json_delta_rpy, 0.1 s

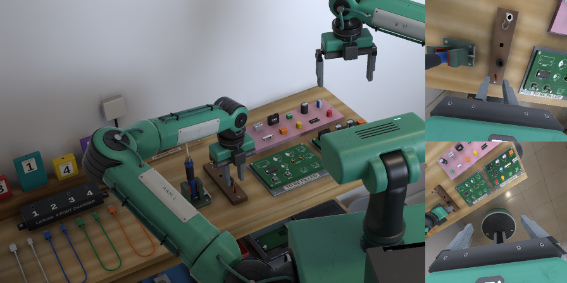R 575 -62 335, 0 0 -100, 0 -100 0, 110. L 572 224 65, 0 0 -100, 36 -93 0, 30. Base. Camera -838 337 1283, 79 -4 -61, -11 -99 -8

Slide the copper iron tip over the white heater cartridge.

{"left": {"position": {"x": 0.2, "y": 0.3, "z": -7.1}}}
